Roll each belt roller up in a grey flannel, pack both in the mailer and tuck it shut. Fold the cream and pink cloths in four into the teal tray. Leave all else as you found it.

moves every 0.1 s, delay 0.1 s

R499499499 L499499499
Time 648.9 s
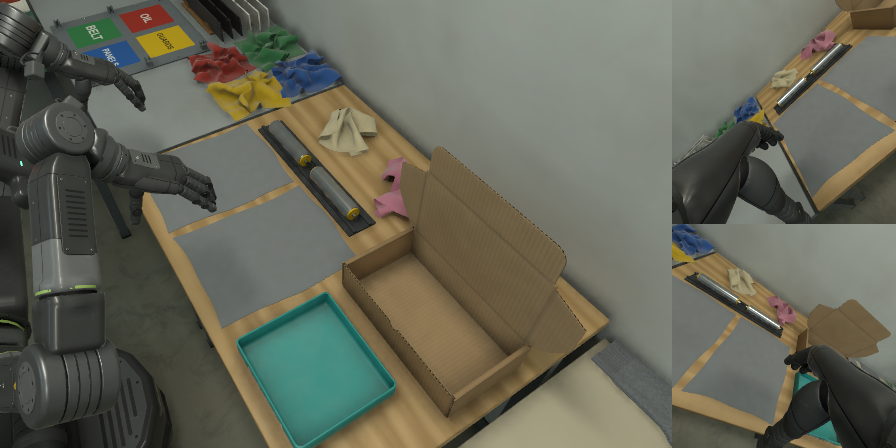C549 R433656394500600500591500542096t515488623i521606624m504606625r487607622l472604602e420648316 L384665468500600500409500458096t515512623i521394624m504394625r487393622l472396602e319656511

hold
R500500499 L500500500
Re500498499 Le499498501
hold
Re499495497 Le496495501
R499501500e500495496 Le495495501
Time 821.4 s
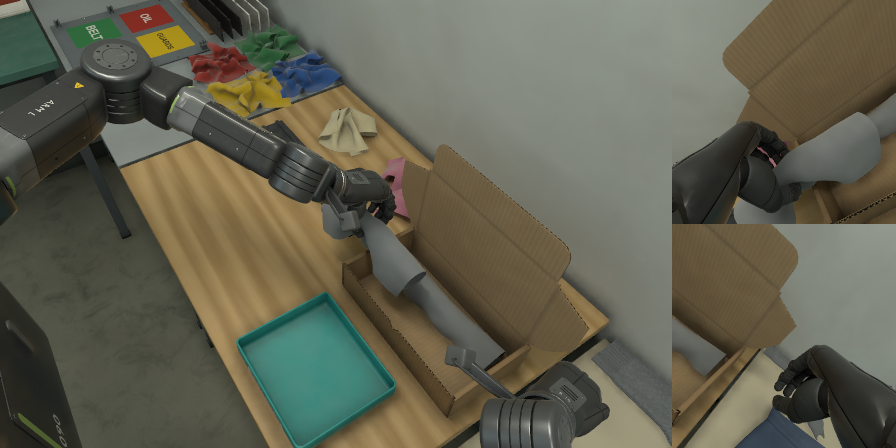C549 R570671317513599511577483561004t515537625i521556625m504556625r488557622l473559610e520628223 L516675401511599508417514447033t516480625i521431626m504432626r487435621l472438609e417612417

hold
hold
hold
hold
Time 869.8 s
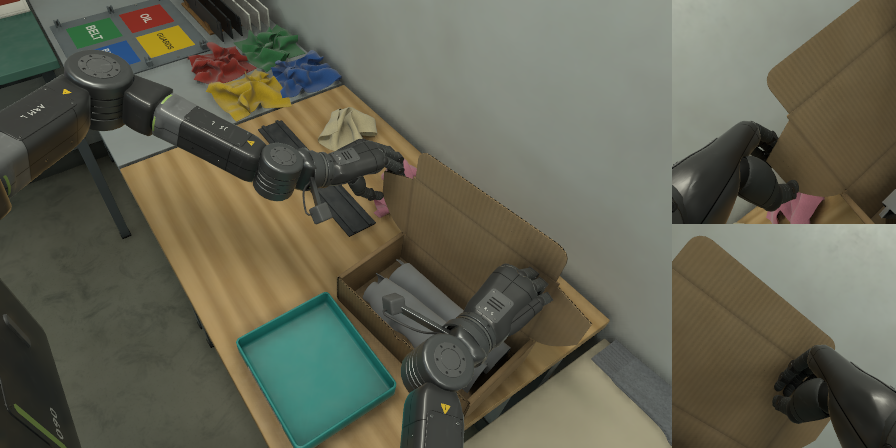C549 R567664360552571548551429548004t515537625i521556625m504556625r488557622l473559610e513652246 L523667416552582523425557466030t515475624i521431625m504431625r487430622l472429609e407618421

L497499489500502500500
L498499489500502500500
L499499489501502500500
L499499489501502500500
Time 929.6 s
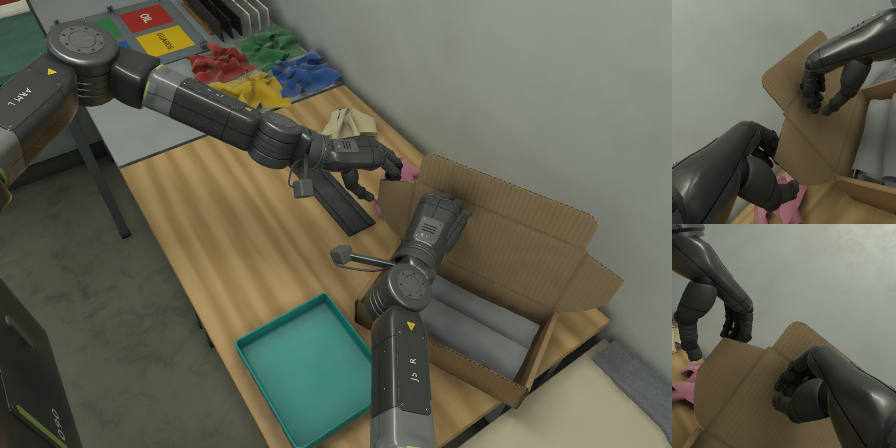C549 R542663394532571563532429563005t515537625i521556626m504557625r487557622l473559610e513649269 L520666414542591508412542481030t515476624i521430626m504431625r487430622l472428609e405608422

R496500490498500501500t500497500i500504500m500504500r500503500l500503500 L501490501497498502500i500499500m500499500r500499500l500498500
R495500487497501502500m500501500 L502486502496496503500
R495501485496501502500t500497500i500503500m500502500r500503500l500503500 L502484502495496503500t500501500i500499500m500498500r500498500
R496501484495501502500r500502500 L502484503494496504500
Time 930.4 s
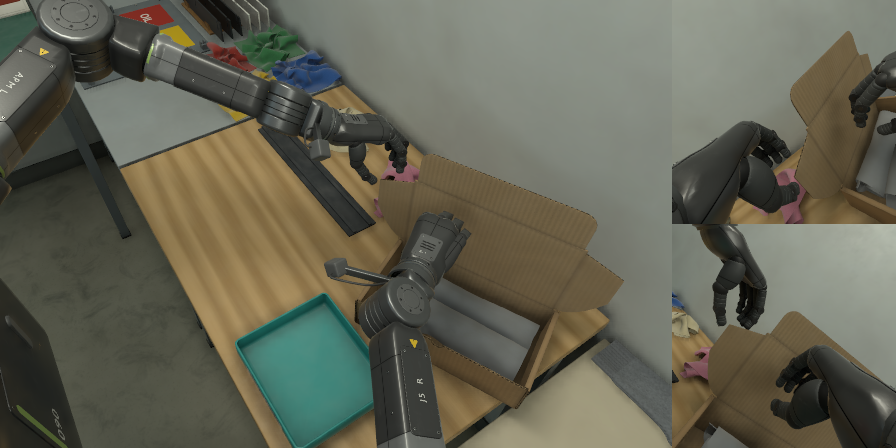C549 R540665381528580553538440570018t515531625i521563625m504563625r487564622l473566610e518643259 L522656418534594496411530465035t515478624i521428626m504428625r487427622l472426609e409594419

R505507469490501505500t500497500i500503500m500503500r500503500 L503486508489495502500t500502500m500498500r500498500l500498500e505493497
R507507468490502506500t500497500i500503500m500503500r500503500l499503500 L503487508489496502500i500499500e504497498
R509509467489502506500t500497500i500503500r500503500 L504489508488496501500i500499500e505499498
R510509469489502506500t500496500i500503500m500503500r500503500l500504500 L505491507488495501500m500499500e504504499
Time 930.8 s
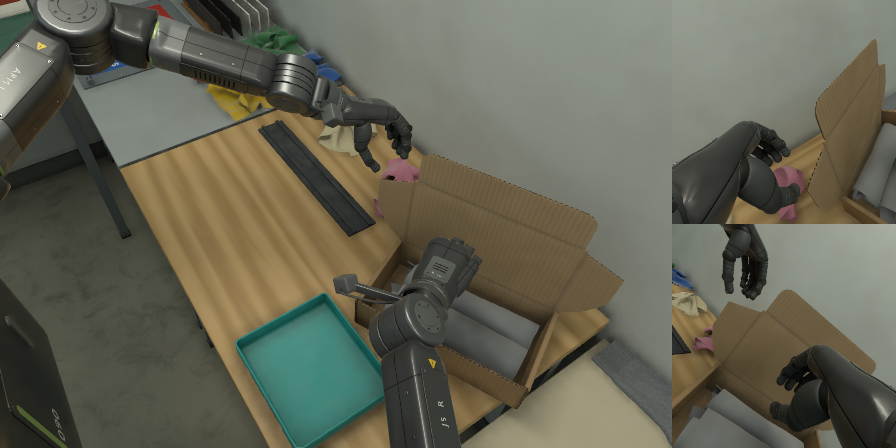C549 R543669368523589540544454577025t515527625i521567625m504567625r487567622l472569610e522636250 L524652421532593483413521455039t514480624i521427626m504426625r487426622l472424609e411592418

R511509472490502506500i500503500r500503500 L505493506488495501500t501501500i500499500r500499500l500499500e506509500
R512509474490502506500m500502500 L506496506489496501500e507512500
R513509475490502506500t500498500i500502500m500502500r500502500l500501500 L507497506489496500500t500502500i500499500m500499500r500499500l500498500e509511499
R513508475490502507500 L509497506488495500500t500501500
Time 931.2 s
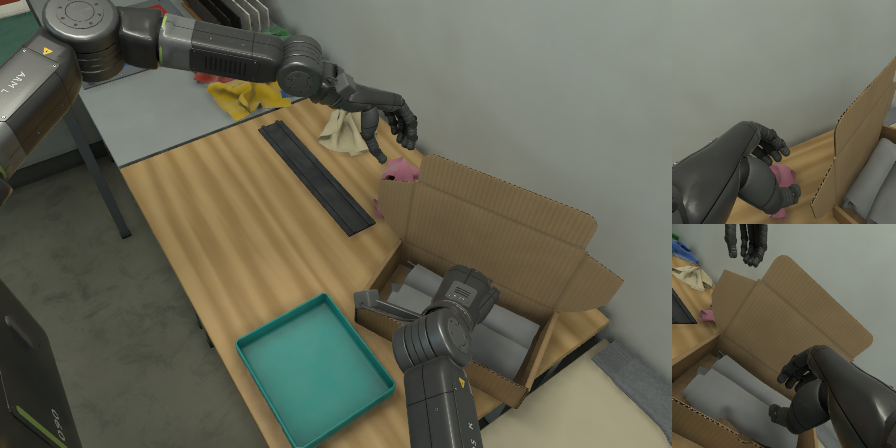C549 R548674356516595526550470581031t515524625i521570625m504569625r487570622l473572610e524629245 L527650423532590469416512447040t515481624i521426626m504425626r487425622l472423609e413595418

R514509475490503507500l500501500 L510497506488495500500t500501500i500499500m500499500r500499500
R514509478491502506500e502489496 L509498506489495500500
R512511480492502505500t500499500i500501500m500501500r500501500l500501500e502490499 L507499505491496500500t500501500i500499500m500499500r500499500
R511511484493501504500 L505499504494497500500
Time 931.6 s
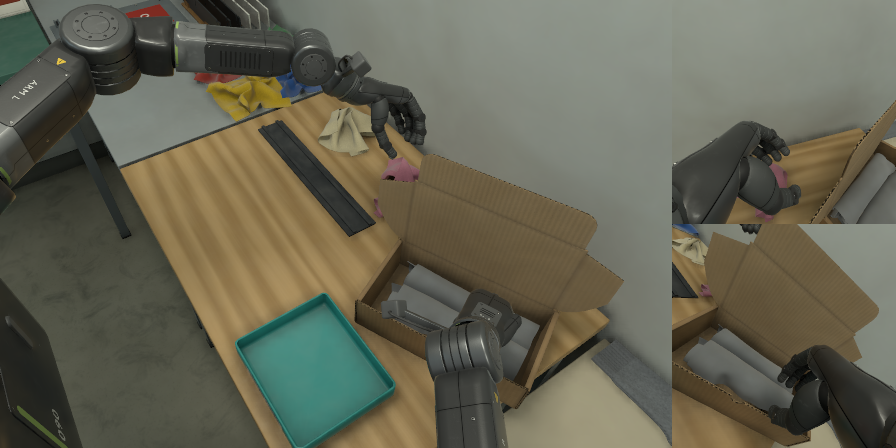C549 R553679346508599513555485582033t515523625i521571626m504571625r487571622l473573610e524624242 L531649426535584458420502440042t515482624i521425626m504424626r487424622l472422609e417600417

R508513488494501504500 L503498502496498500500
R505515491495500504500
R504516494496500503500
R503515496497500501500
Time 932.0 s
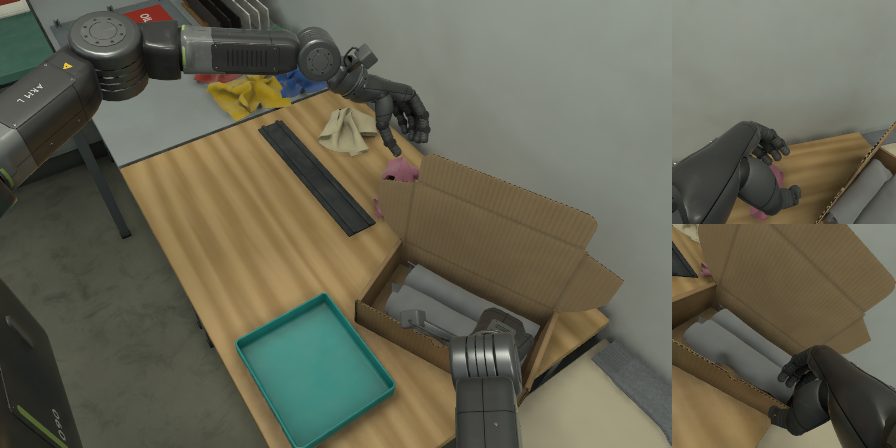C549 R556685342502600505555494583034t515522625i521571626m504571625r487572622l473573610e524625243 L532649426535582455421500438043t515482624i521424626m504424626r487424622l472422609e419601416

R501512497498500501500
R500506498
hold
hold
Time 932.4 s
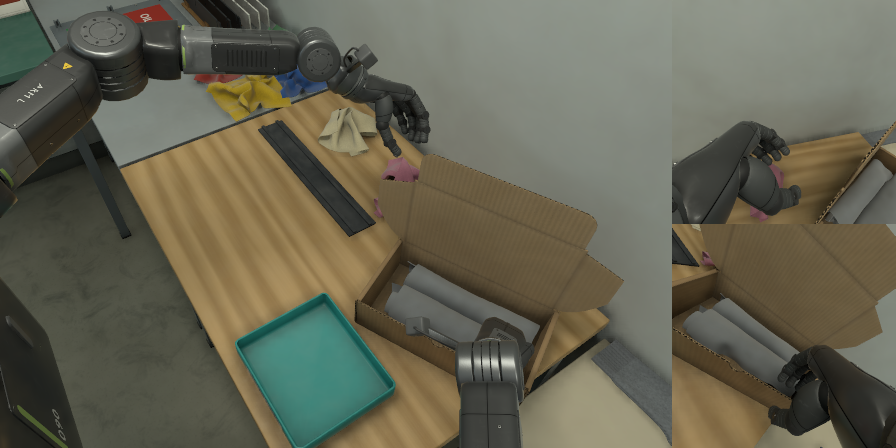C549 R557689342501600503555497583034t515522625i521571626m504571625r487572622l473573610e524626244 L532649426535582455421500438043t515482624i521424626m504424626r487424622l472422609e419601416

hold
hold
R499499500 L499499500
R498499501
hold
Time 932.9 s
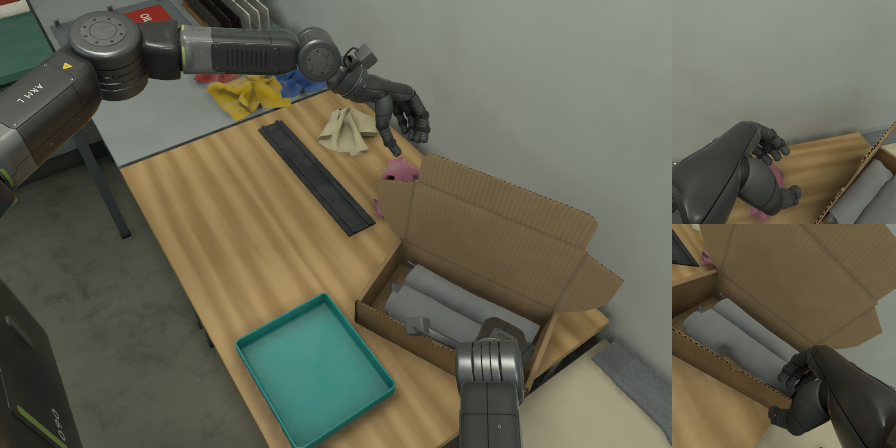C549 R557689342501600503555496583034t515522625i521571626m504571625r487572622l473573610e524626244 L532649426535582455421500438043t515482624i521424626m504424626r487424622l472422609e419601416

L498499499
hold
hold
Rt500501500i500499500m500499500r500499500
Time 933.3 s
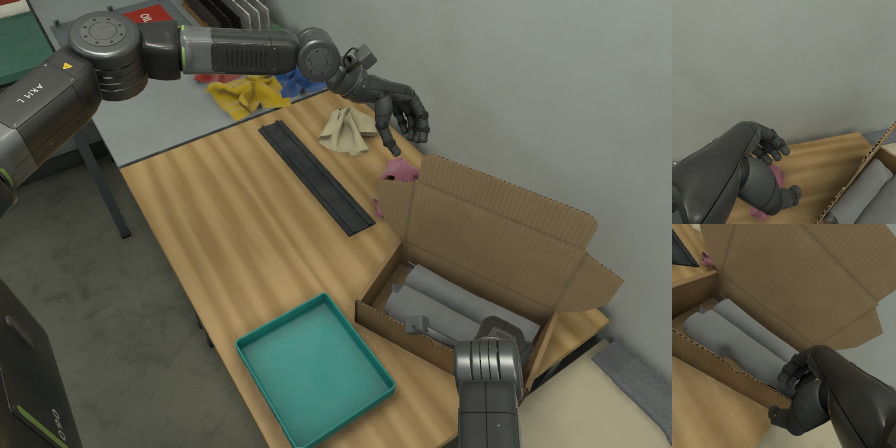C549 R557689342501600503555496583034t515523625i521571626m504571625r487572622l473573610e524626245 L532649426535582455421500438043t515482624i521424626m504424626r487424622l472422609e418601417

R500500499499500500500
R501503500
R501504501499499500500
R500505501
R501504500499499500500t500501500i500498500m500498500r500498500l500499500
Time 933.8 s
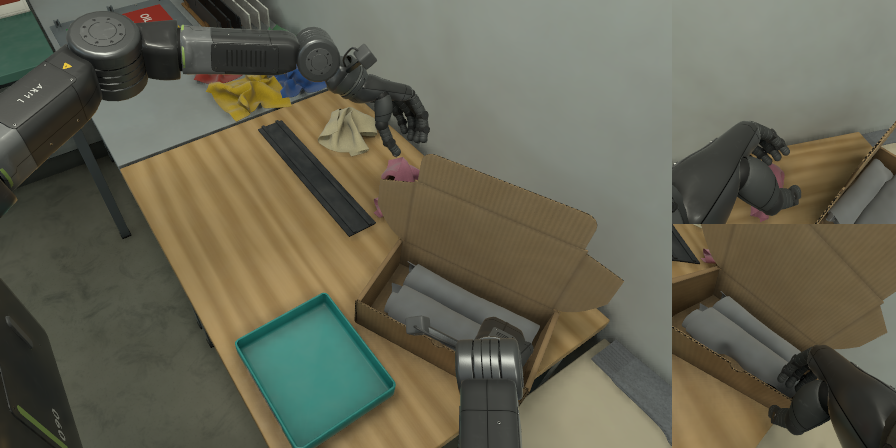C549 R557691342501600502555498584032t515523625i521570626m504570625r487571622l473573610e524627246 L532649427535582455421500438043t515482624i521424626m504424626r487424622l472422609e418601417

R500505500l500498500
R499504500t500501500m500499500
R499505500
R499505499t500501500i500499500m500499500r500499500
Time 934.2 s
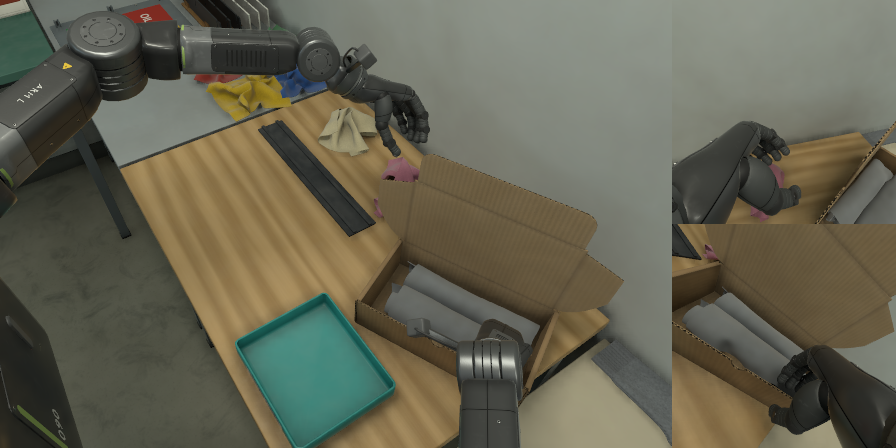C549 R557693343501600501554498584029t515524625i521569625m504569625r487569622l473572610e524628247 L532649426535582455421500438043t515482624i521424626m504424626r487424622l472422609e418601417

R499505499t500504499i500498500l499498500
R499505499t501509498i500496499m500498499r500499500
R499504499t500501500i500499500m500499500
R499502499i500501500
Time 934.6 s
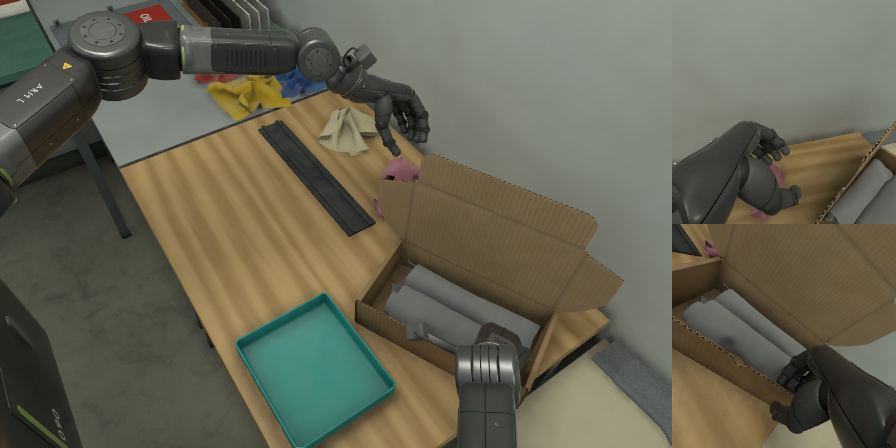C549 R557696342501600501554499584021t515530624i521566625m504567625r487568622l472570610e524629247 L532649426535582455421500438043t515482624i521424626m504424626r487424622l472422609e418601417

hold
hold
Rt500503500i500497500m500497500r500497500l500497500
Rt500504499i500498500m500499500
Rt501510497i500495499m500498499r500497500
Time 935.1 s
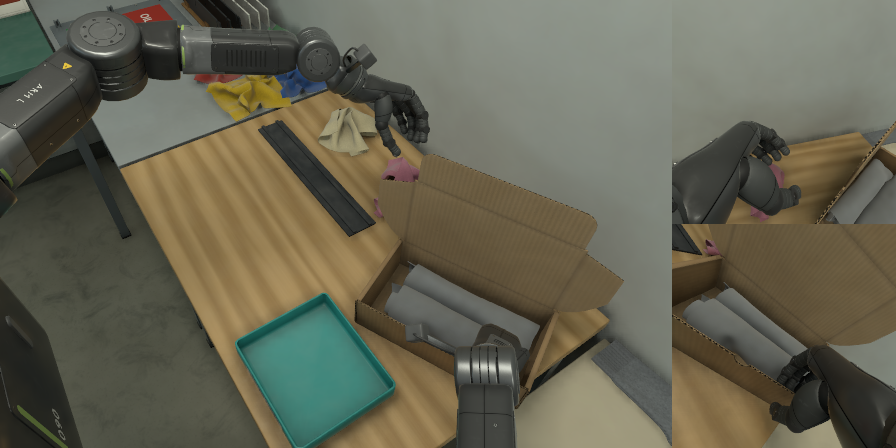C549 R557696342501600501554498584022t515529624i521565625m504565625r487566622l472568610e524629247 L532649426535582455421500438043t515482624i521424626m504424626r487424622l472422609e418601417

Rt500501500i500499500m500499500
Rt500505499i500497499m500498500r500496500l500496500
Rt499496502i500500501m500499501r500497500
Rt500499500i500499500r500497500
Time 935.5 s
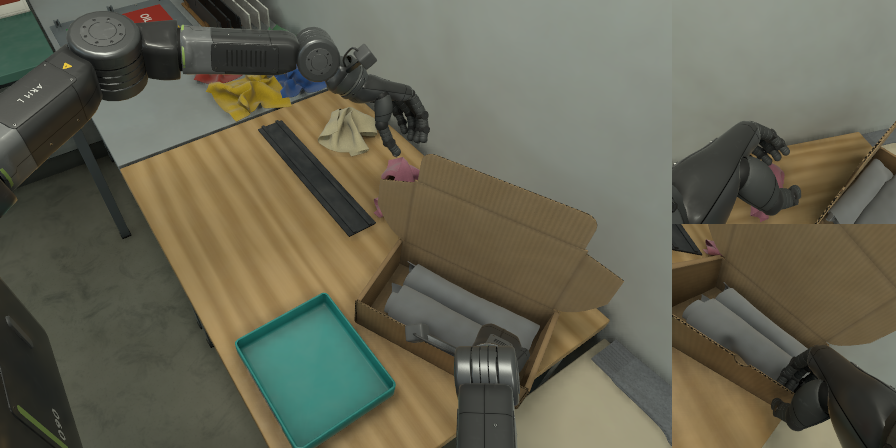C549 R557696342501600501554498584015t515533623i521563625m504564625r487562622l472564610e524629247 L532649426535582455421500438043t515482624i521424626m504424626r487424622l472422609e418601417

Rt501510497i500494499m500497499
Rt500501500i500498500m500497500
Rt500504499i500498499m500498499
Rt501509497i500495498m500496499
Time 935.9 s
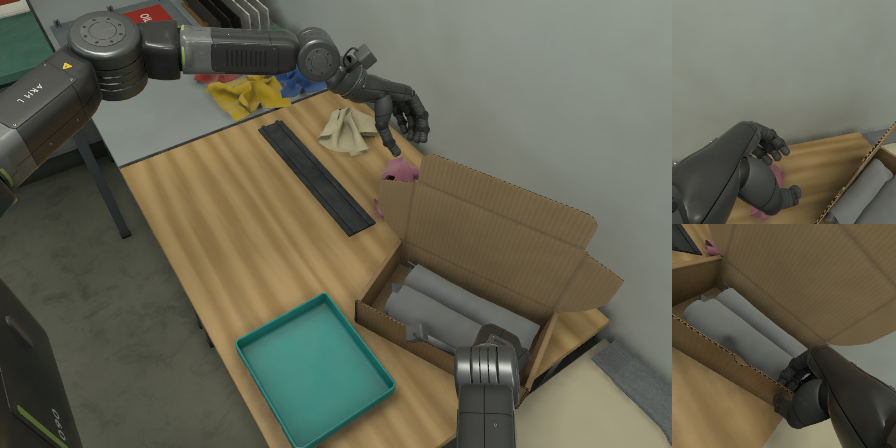C549 R557696342501600501554498584010t515536623i521560625m504561625r487561622l472563610e524629247 L532649426535582455421500438043t515482624i521424626m504424626r487424622l472422609e418601417

Rt500498501i500500501m500499500
Rt500502500i500498500m500499500r500497500l500497500
Rt501510496i500495498m500497499r500495500l500495500
Rt503523490i499487495m500493497r500497500l500497500
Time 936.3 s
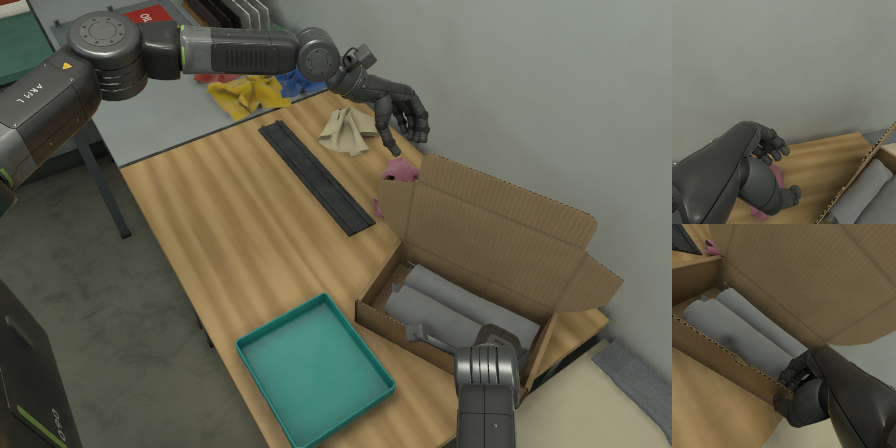C549 R557696342501600501554498584002t516540622i521556624m504559624r487559622l472561610e524629247 L532649426535582455421500438043t515482624i521424626m504424626r487424622l472422609e418601417

Rt499493503i500504502m500500501
Rt500497502i500502501m500502501r500498499l500498500
Rt501506498i500496499m500499500r501497499
Rt502521491i500488496m500494498r501496499l500496500
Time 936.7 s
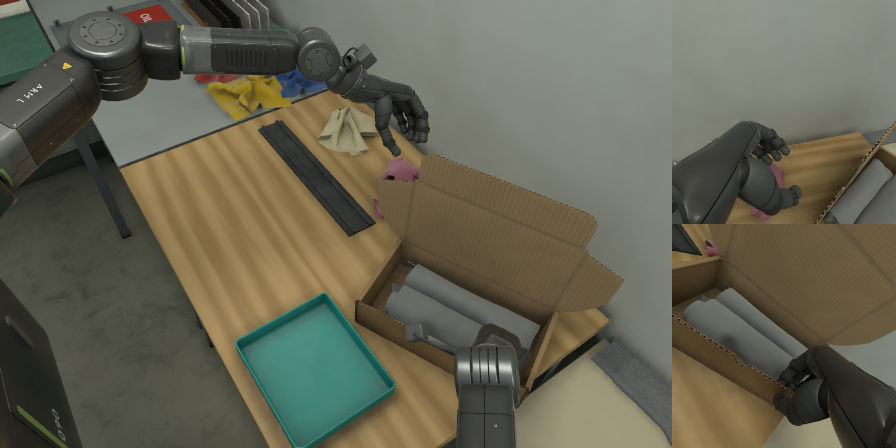C549 R557696342501600501554498584002t516540623i521557624m504558625r487557622l472558610e524629247 L532649426535582455421500438043t515482624i521424626m504424626r487424622l472422609e418601417

Rt503525488i500486495m500492497r501496498
Rt503524488i499487494r500496498
Rt503524488i499487494m500493497r500496498l501497499
Rl501497499
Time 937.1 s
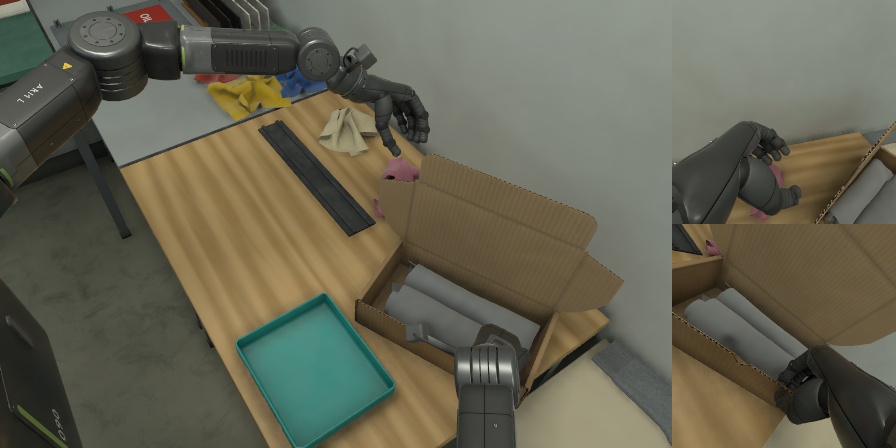C549 R557696342501600501554498584000t516543622i520555624m504556624r488556621l472556610e524629247 L532649426535582455421500438043t515482624i521424626m504424626r487424622l472422609e418601417

hold
Rt503525487i499487494
hold
hold
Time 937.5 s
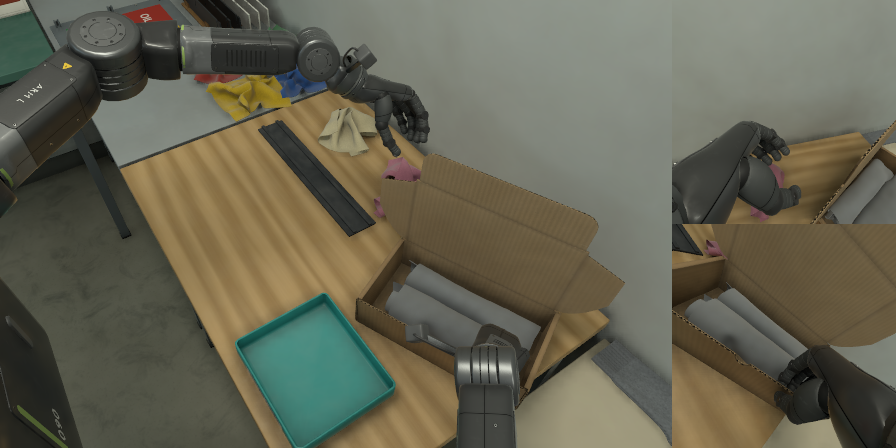C549 R557696342501600501554499584000t516543622i522555624m503555624r488556621l472555609e524629247 L532649426535582455421500438043t515482624i521424626m504424626r487424622l472422609e418601417

hold
hold
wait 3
R497499500500501500500
R494499500500503500500
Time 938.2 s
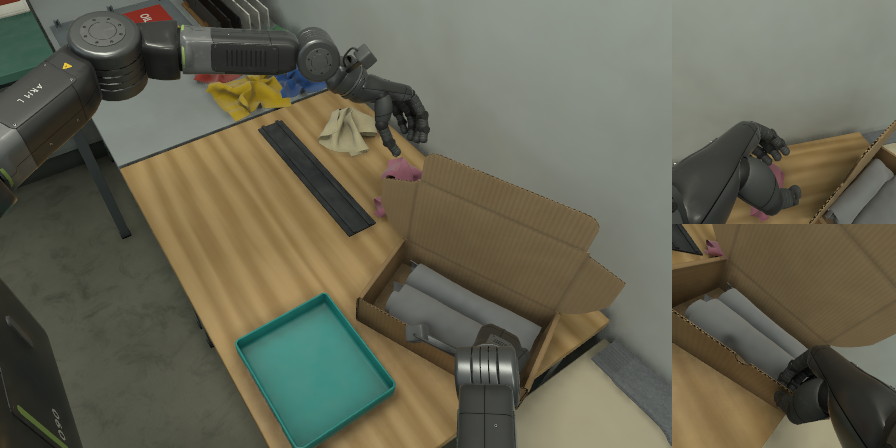C549 R557696342501600501554498584000t516543622i522555624m503555624r488556621l472555609e524629247 L532649426535582455421500438043t515482624i521424626m504424626r487424622l472422609e418601417

R491499501500504500500
R489499501500505500500
R487499501500506500500
R486499501500507500500
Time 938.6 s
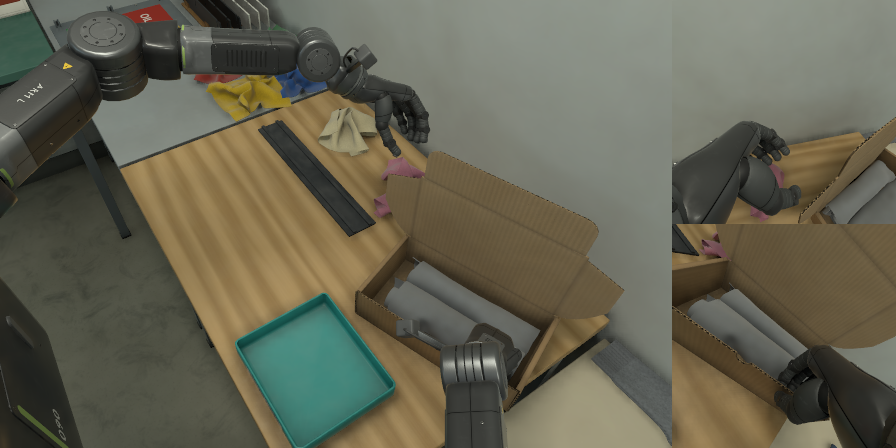C549 R553696343501600501560498580000t516543622i522555624m503555624r488555621l472555609e523630247 L532649426535582455421500438043t515482624i521424626m504424626r487424622l472422609e418601417

R486499501500507500500
R487499501500507500500e500500503
R487499501500507500500t503524488i498485494r500498499
R487499501500506500500
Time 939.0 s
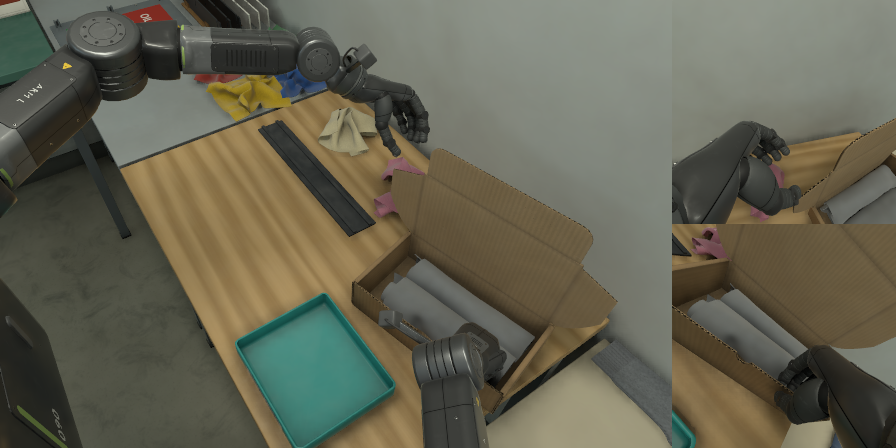C549 R548696344501600501568498574000t516543622i521555624m503555624r488555621l472555609e523631247 L532649426535582455421500438043t515482624i521424626m504424626r487424622l472422609e418601417

R486499501500506500500
R487499500500507500500
R487499500500507500500
R486499501500507500500
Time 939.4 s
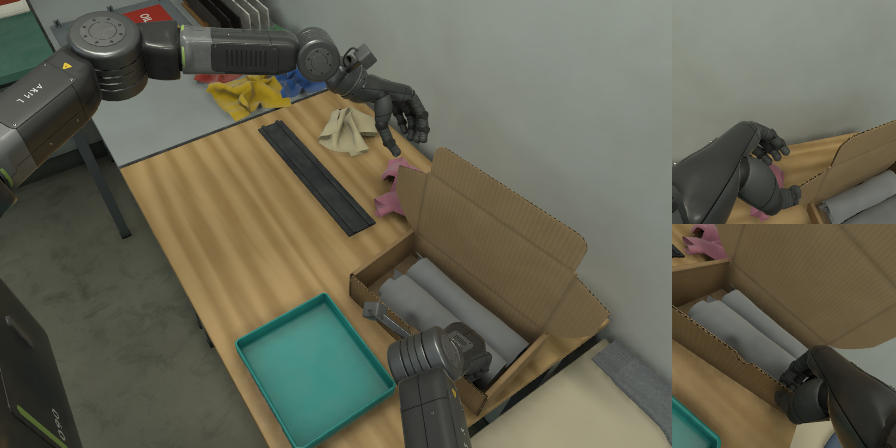C549 R543696344501600502574498567000t515543622i519555625m503555624r487555621l472555609e523632248 L532649426535582455421500438043t515482624i521424626m504424626r487424622l472422609e418601417

R486499501499508500500
R486499501499508500500
R488499500500507500500
R489499500500506500500
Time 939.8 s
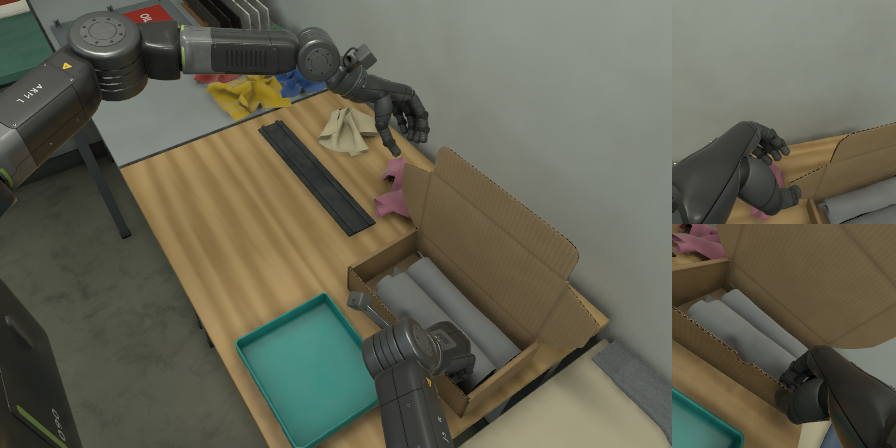C549 R538696344501600501581498559000t515543622i519555625m503555624r487555621l472555609e522634251 L532649427535582455421500438043t515482624i521424626m504424626r487424622l472422609e418601416

R491499500500505500500
R493499500500503500500
R497499499500502500500
R499499499i501485493m501493497l499499500
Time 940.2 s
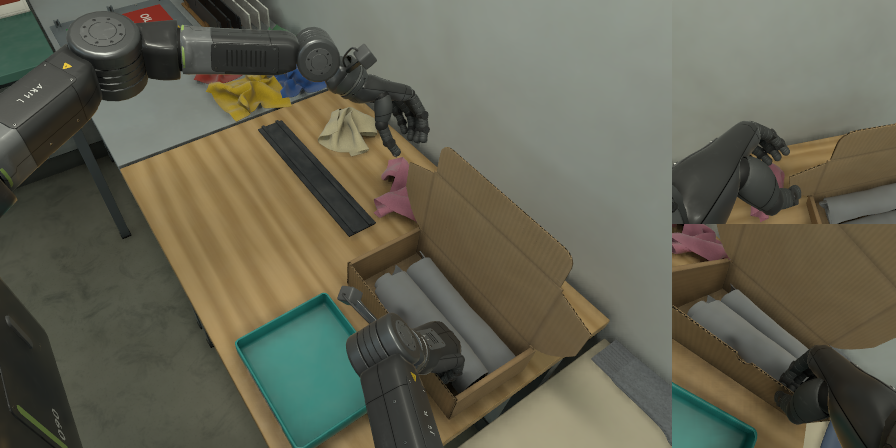C549 R535696345501600501584498555000t515543622i519555625m503555624r487555621l472555609e522635252 L532649427535582455421500438043t515482624i521424626m504424626r487424622l472422609e418601416

hold
hold
hold
hold
hold
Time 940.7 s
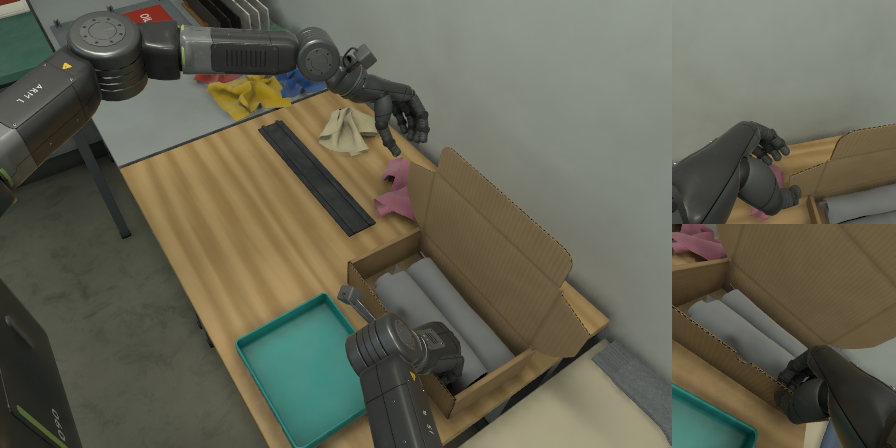C549 R535696345501600501584498555000t516543622i522555624m504555624r487555621l472554609e522635252 L532649427535582455421500438043t515482624i521424626m504424626r487424622l472422609e418601416

Rt502524488r500499500l501500500
hold
hold
hold
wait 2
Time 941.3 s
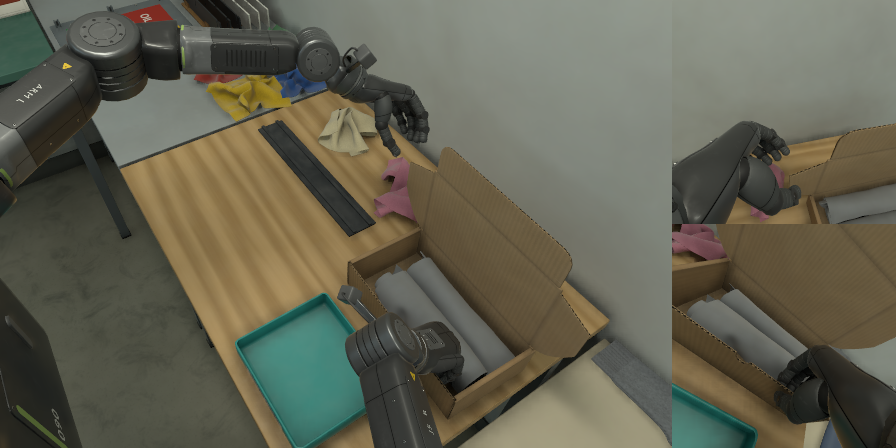C549 R535696345501600501584498554000t516543622i522555624m504555624r487555621l473555610e522635252 L532649427535582455421500438043t515482624i521424626m504424626r487424622l472422609e418602416

hold
hold
hold
hold
hold
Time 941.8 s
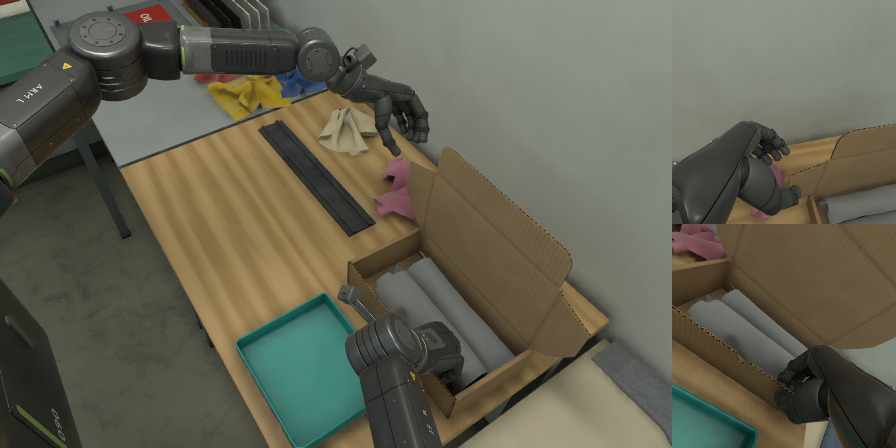C549 R535696345501600501584498554000t516543622i522555624m504555624r487555621l473555610e522635252 L532649426535582455421500438043t515482624i521424626m504424626r487424622l472422609e418602416

hold
Ri498484492r501498500
hold
hold
hold
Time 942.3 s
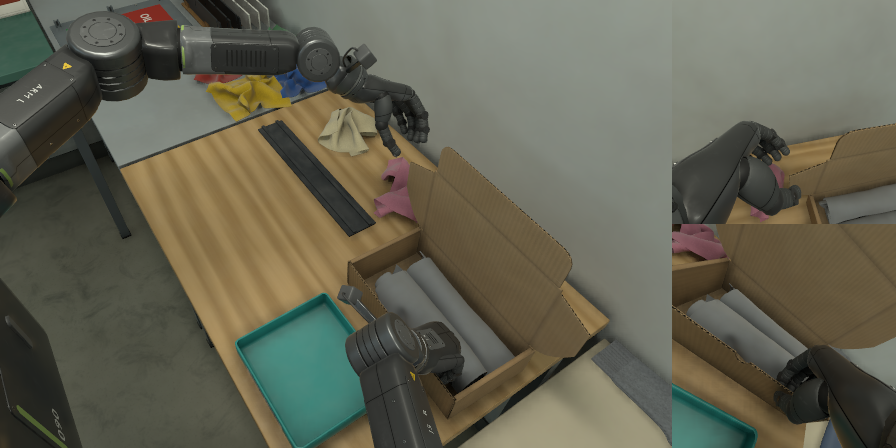C549 R535696345501600501584498554000t517542622i524554624m504555624r488555621l473555610e522635252 L532649426535582455421500438043t515482624i521424626m504424626r487424622l472422609e418601416

hold
hold
hold
hold
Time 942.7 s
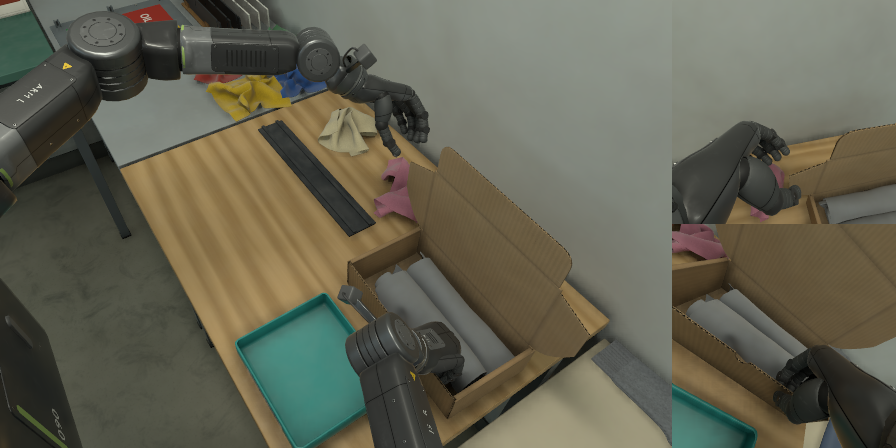C549 R535696345501600501584498554000t517542622i524554624m504555624r488555621l473555610e522635252 L532649426535582455421500438043t515482624i521424626m504424626r487424622l472422609e418601417

Ri495483492r500498499l500499499
hold
hold
hold
